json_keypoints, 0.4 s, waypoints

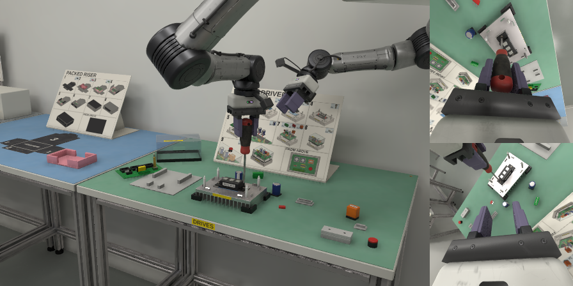R 428 -24 1107, -6 72 -69, 96 -14 -23, 42. L 390 149 1060, 0 0 -100, 24 97 0, 33. Base. Camera -542 782 1349, 83 -48 -28, -49 -87 1
{"right": {"points": [435.4, -110.6, 1190.0, 398.2, -20.2, 1113.9, 457.5, -28.5, 1099.8]}, "left": {"points": [390.1, 149.4, 1180.0, 396.5, 174.8, 1060.0, 383.9, 123.6, 1060.1]}, "base": [0.0, 0.0, 0.000]}

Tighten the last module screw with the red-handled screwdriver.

{"right": {"points": [435.3, -111.1, 1190.2, 398.0, -20.7, 1114.2, 457.3, -29.1, 1100.0]}, "left": {"points": [388.5, 149.5, 1177.0, 407.0, 155.9, 1056.9, 370.0, 141.3, 1057.0]}, "base": [0.1, 0.0, 0.000]}
